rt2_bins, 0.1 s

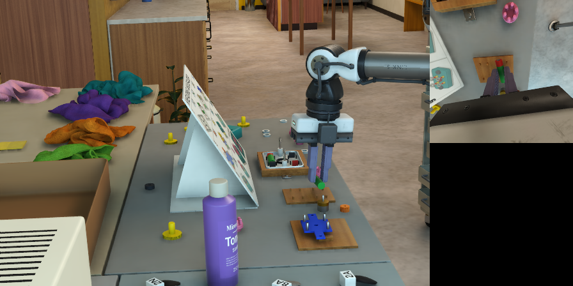R 599 119 40, 8 -1 -100, -99 11 -8, 14. Base. Camera 1100 1297 497, -23 -93 -29, -97 26 -4

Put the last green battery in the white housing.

0 127 121 131 128 128 154 234 128 128 128
